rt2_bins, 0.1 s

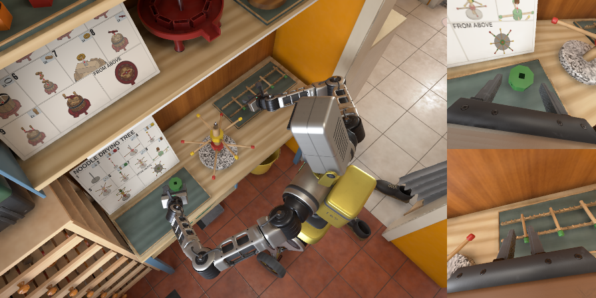R 556 -271 129, 75 -14 -64, -18 -98 0, 26. L 545 305 69, 58 -50 -64, -65 -76 0, 78. Base. Camera 41 527 1471, 29 -33 -90, -78 -62 -2

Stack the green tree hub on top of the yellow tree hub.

0 128 128 128 128 128 128 196 130 126 125 128 128 129 75 128 128 128
